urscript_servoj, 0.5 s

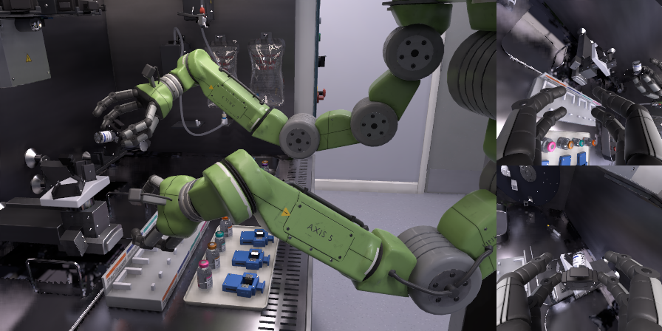R joints 10 23 40 65 80 -99 54, 727 -122 1187, 63 65 -42, 78 -49 39, 78, tips 18 -47 147, 18 46 147, -18 35 148, -18 -35 148. L joints 9 -22 59 88 69 -92 139, 589 108 1086, 69 -56 -47, 0 -65 76, 39, tips 18 28 146, 18 -28 147, -18 -28 147, -18 28 147. Torso joints 745. Base. Camera 366 705 1401, 8 -94 -34, -100 -7 -3
servoj([0.1784, 0.4062, 0.7029, 1.1330, 1.3920, -1.7297, 0.9365]) # right
rq_move(98) # right
set_thumb([0.018, -0.047, 0.147]) # right
set_index([0.018, 0.046, 0.147]) # right
set_middle([-0.018, 0.035, 0.148]) # right
set_ring([-0.018, -0.035, 0.148]) # right
servoj([0.1506, -0.3833, 1.0261, 1.5317, 1.2114, -1.6062, 2.4195]) # left
rq_move(175) # left
set_thumb([0.018, 0.028, 0.146]) # left
set_index([0.018, -0.028, 0.147]) # left
set_middle([-0.018, -0.028, 0.147]) # left
set_ring([-0.018, 0.028, 0.147]) # left
set_torso([0.745])
set_base([0.000, 0.000, 0.0000])

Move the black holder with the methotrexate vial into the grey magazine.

servoj([0.1742, 0.0341, 0.6728, 1.5208, 1.4512, -1.6200, 0.3665]) # right
set_thumb([0.018, -0.048, 0.147]) # right
set_index([0.018, 0.047, 0.147]) # right
set_middle([-0.018, 0.019, 0.146]) # right
set_ring([-0.018, -0.018, 0.146]) # right
servoj([0.0982, -0.3738, 0.9515, 1.4557, 1.3470, -1.3209, 2.4971]) # left
rq_move(174) # left
set_thumb([0.018, 0.028, 0.147]) # left
set_base([0.000, 0.000, -0.0001])
